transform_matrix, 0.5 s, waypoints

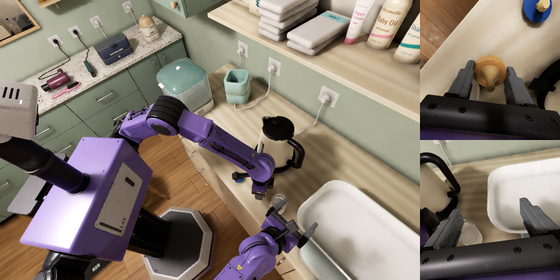R 675 48 178, 57 68 -46, 77 -64 0, 94. L 559 162 53, 0 0 -100, 14 99 0, 50. Camera 555 -156 878, -24 54 -81, 97 17 -18
right matrix: 0.294 0.766 0.572 0.675 0.349 -0.643 0.682 0.048 0.890 -0.001 -0.456 0.178; gripper: 0.094
left matrix: -0.990 0.139 0.004 0.559 0.139 0.990 0.003 0.162 -0.003 0.004 -1.000 0.053; gripper: 0.050

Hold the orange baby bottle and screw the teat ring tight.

right matrix: 0.294 0.765 0.573 0.675 0.349 -0.644 0.681 0.048 0.890 0.000 -0.456 0.178
left matrix: -0.970 -0.244 -0.003 0.560 -0.244 0.970 -0.002 0.161 0.003 -0.001 -1.000 0.120; gripper: 0.040
